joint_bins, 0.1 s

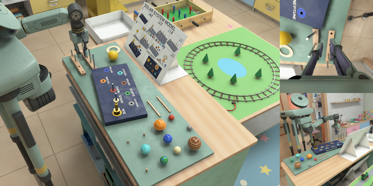R joints -93 103 75 115 72 98 72, 577 231 122, 0 0 -100, -99 12 0, 21. Torso joints 580. Base. Camera -17 -914 1029, 48 55 -69, 75 -66 0

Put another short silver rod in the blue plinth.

125 126 130 119 132 129 140 44 128 128 128 128
